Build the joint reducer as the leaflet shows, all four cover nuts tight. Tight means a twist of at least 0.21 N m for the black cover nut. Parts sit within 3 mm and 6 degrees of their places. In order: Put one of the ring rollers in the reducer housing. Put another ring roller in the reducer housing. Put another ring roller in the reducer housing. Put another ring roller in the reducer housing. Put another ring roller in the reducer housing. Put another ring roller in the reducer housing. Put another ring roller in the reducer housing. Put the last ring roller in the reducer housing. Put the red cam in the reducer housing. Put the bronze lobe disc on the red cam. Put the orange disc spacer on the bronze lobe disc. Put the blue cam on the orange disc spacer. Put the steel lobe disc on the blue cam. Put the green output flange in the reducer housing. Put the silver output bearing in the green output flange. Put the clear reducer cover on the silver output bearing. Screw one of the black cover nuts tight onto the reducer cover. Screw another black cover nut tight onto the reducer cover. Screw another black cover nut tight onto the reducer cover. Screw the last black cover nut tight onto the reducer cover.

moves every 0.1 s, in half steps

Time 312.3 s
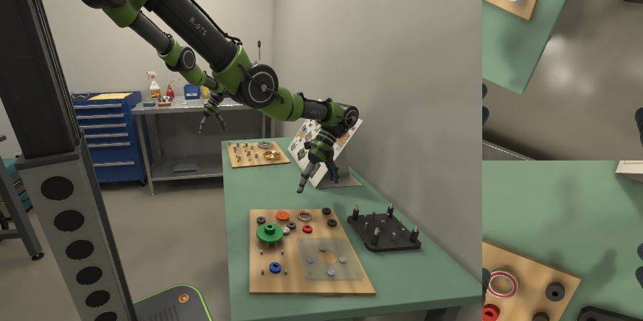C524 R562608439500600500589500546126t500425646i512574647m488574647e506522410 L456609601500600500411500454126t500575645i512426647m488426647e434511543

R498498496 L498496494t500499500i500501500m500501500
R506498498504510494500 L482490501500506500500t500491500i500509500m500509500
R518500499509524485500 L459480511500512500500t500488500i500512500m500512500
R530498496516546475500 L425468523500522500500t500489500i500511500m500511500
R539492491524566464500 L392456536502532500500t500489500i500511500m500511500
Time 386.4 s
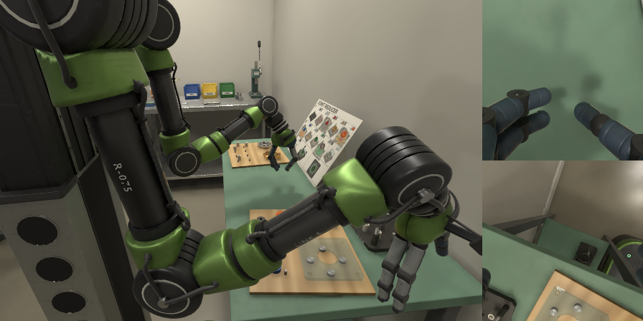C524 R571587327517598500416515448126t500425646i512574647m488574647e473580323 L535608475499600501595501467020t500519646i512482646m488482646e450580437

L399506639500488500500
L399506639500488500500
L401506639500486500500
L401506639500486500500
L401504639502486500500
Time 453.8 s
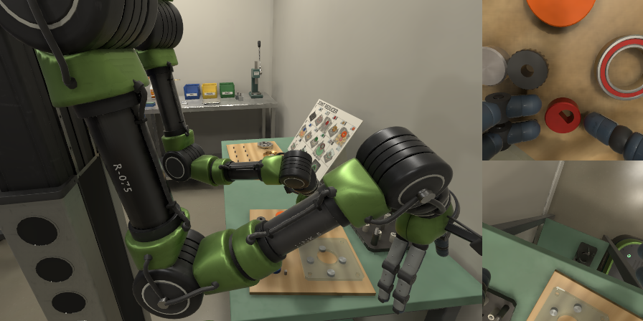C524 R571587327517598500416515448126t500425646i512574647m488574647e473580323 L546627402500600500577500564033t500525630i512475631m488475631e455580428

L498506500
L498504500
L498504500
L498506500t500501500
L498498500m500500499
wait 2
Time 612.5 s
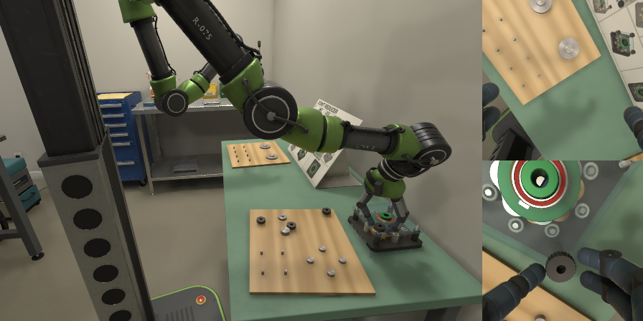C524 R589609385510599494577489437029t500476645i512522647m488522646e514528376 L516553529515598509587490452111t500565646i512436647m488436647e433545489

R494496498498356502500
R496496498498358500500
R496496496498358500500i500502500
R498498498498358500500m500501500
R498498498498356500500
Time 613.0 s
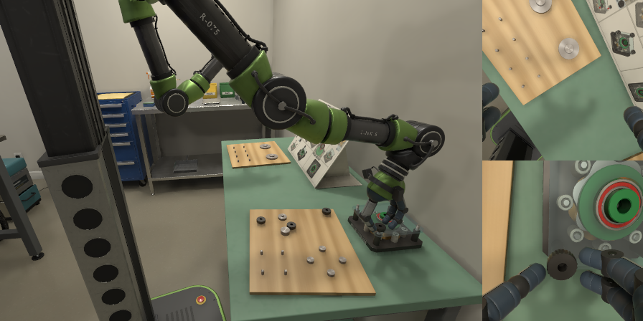C524 R589609385511599505593488535030t500476645i512523647m488523646e516526380 L516553529515598509587490452111t500565646i512436647m488436647e433545489

R498498498498356500500t500499500
R500498496498356500500
R500498498498356500500
R500500498498356500500
R498502498498358498500
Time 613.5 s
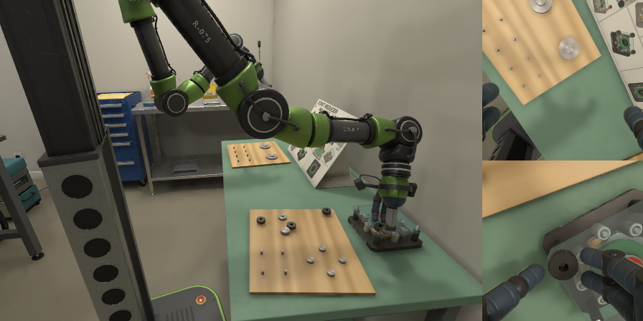C524 R589609385502599512516488598031t500475645i512524647m488523646e508532382 L516553529515598508587490452111t500565646i512436647m488436647e433545489

R500504500498366498500
R500504500498382496500
R500502500498420496500
R498502498498458498500
R498500498500484498500
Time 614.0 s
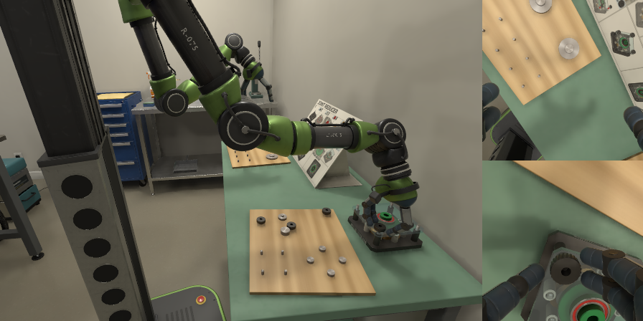C524 R589610385494599509446490583031t500475645i512524647m488523646e499537381 L516553529515598508587490452111t500565646i512436647m488436647e433545489

hold
hold
hold
Rt500504500i500494499m500496500
hold
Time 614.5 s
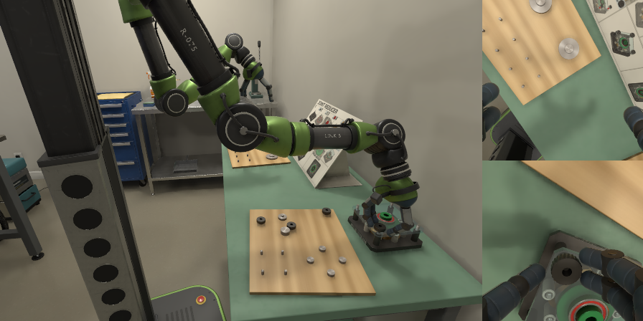C524 R589610385495599509444490582028t500477645i512522647m488522646e498538381 L516553529515598508587490452111t500565646i512436647m488436647e433545489

Ri500494499m500496500
Rt500504501i500499500m500501500
Ri500501500m500501500
Rt500504500
Rt500501500i500499500m500499500
Rt500504498i500495498m500496499
Rt500507497i500492498m500494498
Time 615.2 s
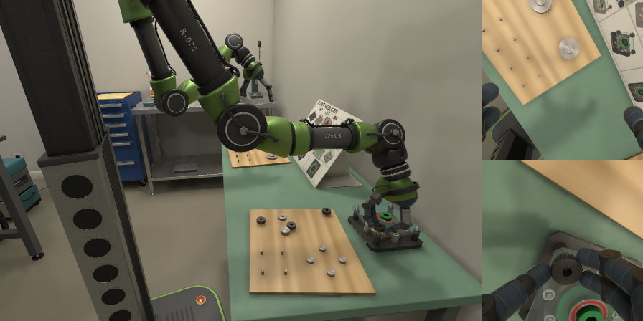C524 R589610385495599509444490582021t500482645i512520646m488521646e498538381 L516553529515598508587490452111t500565646i512436647m488436647e433545489

Rt500508497i500492498m500493498
R496498500500522500500
R496498500500558500500i500493498
R494498502500596500500i500493498
R494498502500624500500t500508497
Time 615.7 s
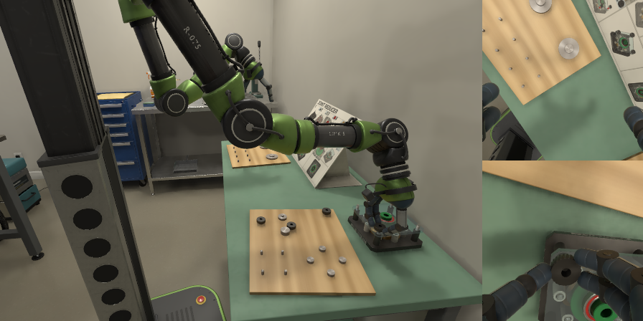C524 R589610385498599511476489596020t500482645i512519646m488520646e501536382 L516553529515598509587490452111t500565646i512436647m488436647e433545489

R494498502500640500500t500510496i500492497m500493498
R494498502500648502500t500511496m500493498
R496498502500650502500
R496498502500650502500
R496498502500650502500
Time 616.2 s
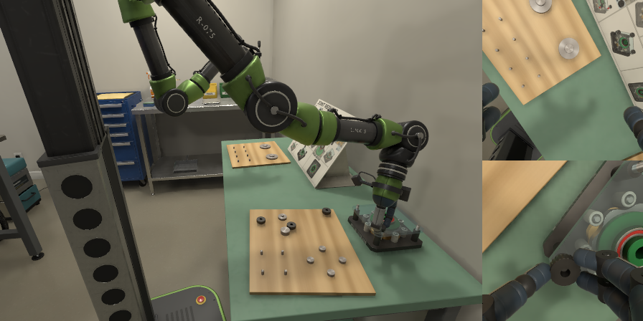C524 R588610385509599507573488568019t500482645i512518646m488519646e513528382 L516553529516598509587490452111t500565646i512436647m488436647e433545489

R498498502502650502500
R498498502502650502500
R500498502502650502500
R500498502502650502500
R502498502502652500500
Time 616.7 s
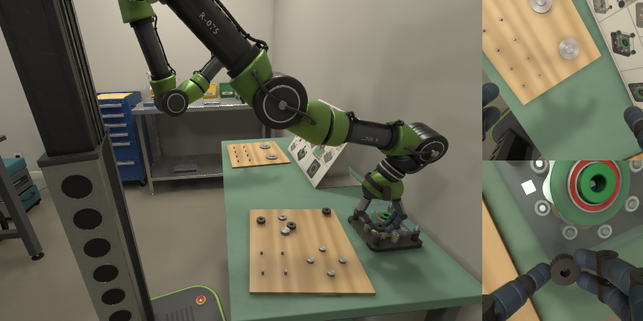C524 R588610386511599496594489468019t500482645i512518646m488519646e517525378 L516553529515598508587490452111t500565646i512436647m488436647e433545489

R502498500504652500500
R502498500504652500500
R502498500504652500500
R502498498502652500500
R502498498502652498500
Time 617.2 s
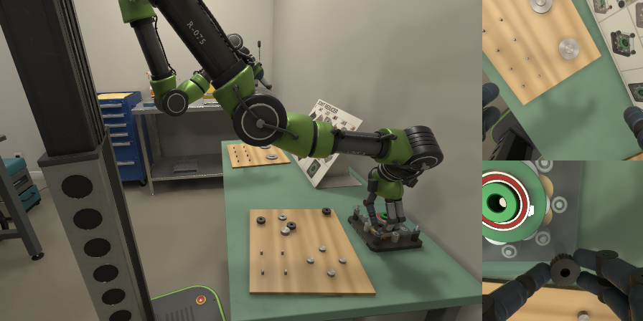C524 R589610386501599489515489402019t500482645i512518646m488519646e508532375 L516553529515598508587490452111t500565646i512436647m488436647e433545489

R502498496502650498500
R500498496502650498500
R500498496502650496500
R500498496500646496500
R498498494500636496500
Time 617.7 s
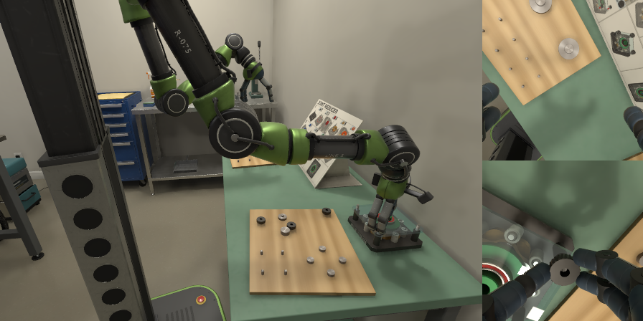C524 R590610386490599494421488440019t500482645i512518646m488519646e496539375 L516553529515598508587490452111t500565646i512436647m488436647e433545489

R500498496500606496500
R498498498500566496500
R498498498
R498498498500510498500
hold
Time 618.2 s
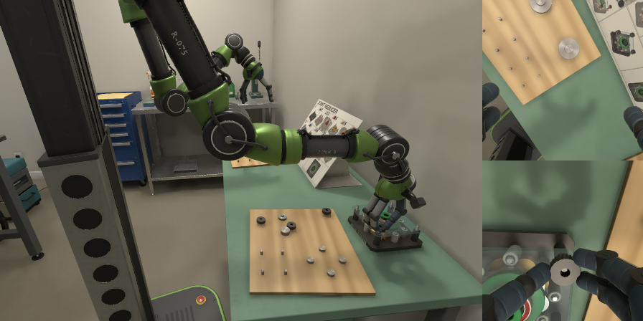C524 R590610386490599498404490474019t500482645i512518646m488519646e493540376 L516553529515598508587490452111t500565646i512436647m488436647e433545489

hold
R496494498500486500500t500509497i500495499m500495499
R496492500500466500500t500503499i500498500m500498500
R494490500500430500500t500499500i500501500m500501500
R494490500498394500500t500498500i500502500m500502500
